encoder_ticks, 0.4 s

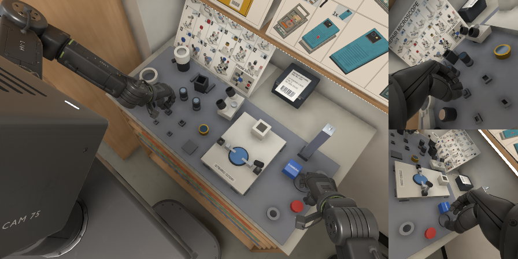R joints 14 66 -36 122 58 -49 3, 422 -231 170, 0 0 -100, 76 65 0, 23, tips 12 22 104, 18 58 105, 3 58 105, -10 58 102, -23 60 92. L joints 71 68 -124 121 3 -49 100, 396 277 79, 0 0 -100, -100 -1 0, 16, tips 13 -24 105, 20 -53 105, 6 -52 106, -8 -34 56, -18 -33 50. Torso joints 847. Base. Camera 144 -141 883, 28 32 -91, 68 -73 -5
2210,2804,1643,3438,2709,1486,2087,23,12,22,104,18,58,105,3,58,105,-10,58,102,-23,60,92,2857,2820,641,3420,2086,1488,3189,16,13,-24,105,20,-53,105,6,-52,106,-8,-34,56,-18,-33,50,847,0,0,2048

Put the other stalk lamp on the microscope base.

2211,2803,1643,3437,2709,1486,2087,24,12,21,104,18,58,105,3,58,105,-10,58,102,-23,60,92,2857,2820,641,3420,2086,1488,3189,0,13,-37,101,19,-48,104,5,-46,103,-8,-34,54,-18,-33,48,847,0,0,2048
